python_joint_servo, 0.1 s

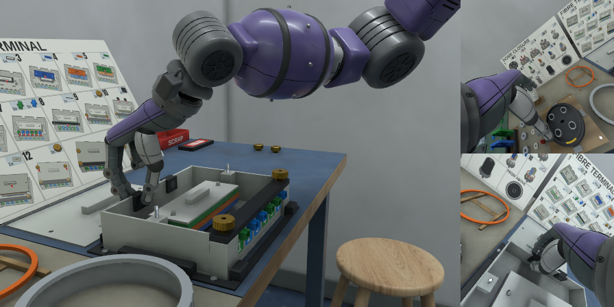R joints 49 18 -60 92 7 -74 59, 497 -21 51, 1 -1 -100, 100 1 1, 15, tips 14 32 124, 24 61 125, 6 61 125, -10 43 55. L joints 64 91 -57 125 62 -55 43, 412 353 255, 0 0 -100, -100 0 0, 96, tips 15 12 123, 21 -106 124, 4 -106 125, -13 -107 122. Torso joints 510. Base. Camera 156 400 245, 41 -88 -25, -91 -42 -1
right.servo_j([0.863, 0.321, -1.055, 1.598, 0.121, -1.297, 1.036])
right.gripper.move(0.015)
right.move_thumb(0.014, 0.032, 0.124)
right.move_index(0.024, 0.061, 0.125)
right.move_middle(0.006, 0.061, 0.125)
right.move_ring(-0.010, 0.043, 0.055)
left.servo_j([1.120, 1.586, -0.997, 2.178, 1.078, -0.952, 0.757])
left.gripper.move(0.096)
left.move_thumb(0.015, 0.012, 0.123)
left.move_index(0.021, -0.106, 0.124)
left.move_middle(0.004, -0.106, 0.125)
left.move_ring(-0.013, -0.107, 0.122)
torso.move(0.510)
base.move(0.000, 0.000, 0.000)

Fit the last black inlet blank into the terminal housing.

right.servo_j([0.863, 0.322, -1.055, 1.599, 0.120, -1.296, 1.037])
right.gripper.move(0.020)
right.move_thumb(0.014, 0.030, 0.124)
right.move_index(0.024, 0.064, 0.125)
right.move_middle(0.006, 0.064, 0.125)
right.move_ring(-0.010, 0.042, 0.058)
